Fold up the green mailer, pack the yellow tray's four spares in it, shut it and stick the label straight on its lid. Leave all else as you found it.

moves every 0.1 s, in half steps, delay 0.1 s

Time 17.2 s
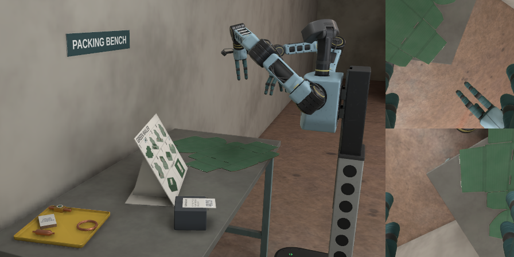C515 R614605838503600500420502440112t519434631i519566631m481566631r481434631e689542834 L561569800517586549494451587112t519566631i519434631m481434631r481566631e572541701

R453594480502586499500e419494527 L424424558570448440500
R451594480502588499500e414496525 L416420547571450438500
R451594480502588499500e411506529 L405418534569450434500
R452594478502588499500e408512526 L395418519569450434500
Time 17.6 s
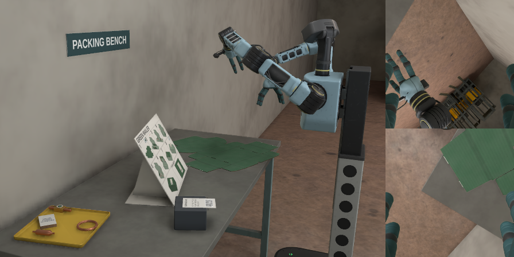C515 R607620835505600499402504483112t519434631i519566631m481566631r481434631e676539838 L550558811521554581454432557112t519566631i519434631m481434631r481566631e565548697

R452594478500588500500e409526530 L383420505567450433500
R453596480500588500500e409536530 L372428493567450433500
R453602480500586500500e407544529 L357440478563448431500
R454610481502584499500e407556529 L346456466560444430500
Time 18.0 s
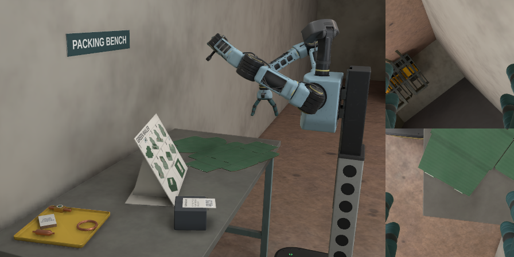C515 R599635832506600497405506531112t519434631i519566631m481566631r481434631e662542842 L532544814509516598420442517112t519566631i519434631m481434631r481566631e560556693

R462624484500570500500e405562525 L340480453553442429500
R473628487500552500500e416574526 L336502442549440429500
R484598491e443560521 L338530434541440428500
R494558494501516502500 L345554430534440428500
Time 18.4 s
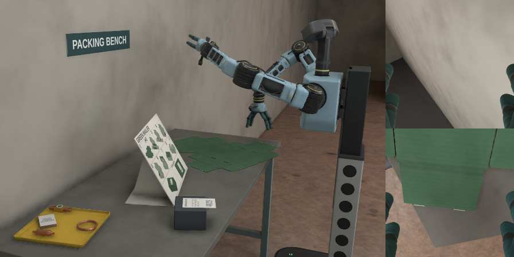C515 R592654830506600496425507565112t519434631i519566631m481566631r481434631e647550846 L507539809480488597405477477112t519566631i519434631m481434631r481566631e556563690

L357580426525442428500
L373602427518444427500
L389622427511448426500
L404638429505450425500
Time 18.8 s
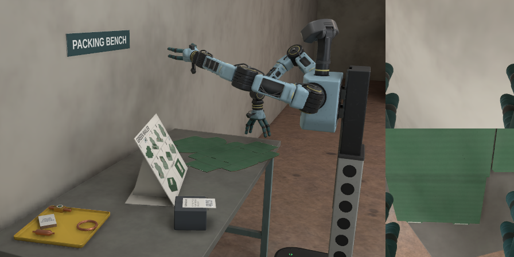C515 R591661829505600495429507571112t519434631i519566631m481566631r481434631e643555848 L483549798446488584416518449112t519566631i519434631m481434631r481566631e555565688

L422652430499454426500
L441660432497456425500e525460539
L461662430495458426500e519476535
L480666432492460425500e501508520
